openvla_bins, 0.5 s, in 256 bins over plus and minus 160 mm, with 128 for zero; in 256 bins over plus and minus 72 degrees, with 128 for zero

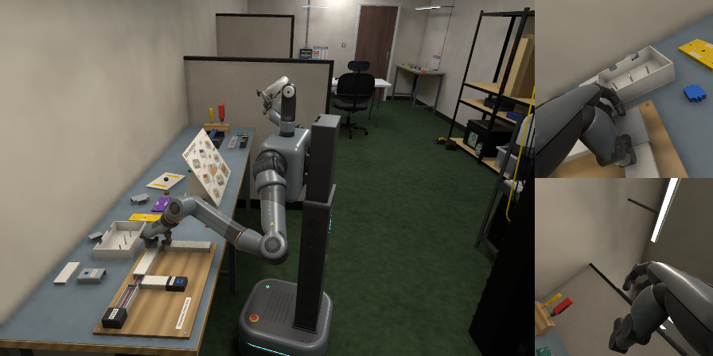R -32 -476 2048, -28 8 96, -37 -93 -3, 31, tips 17 14 108, 27 79 110, 6 44 75, -13 40 67. L -416 251 1265, -7 83 56, 99 -1 14, 18, tips 17 -22 107, 26 -70 108, 6 -44 75, -13 -41 67. Base. Camera 1626, 2 -91 -42

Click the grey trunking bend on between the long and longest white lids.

128 128 128 128 128 128 82 128 128 128 128 128 128 128 128 128 128 128 128 127 128 128 128 128 128 68 128 128 128 128 127 128 128 128 128 128 128 128 128 128 128
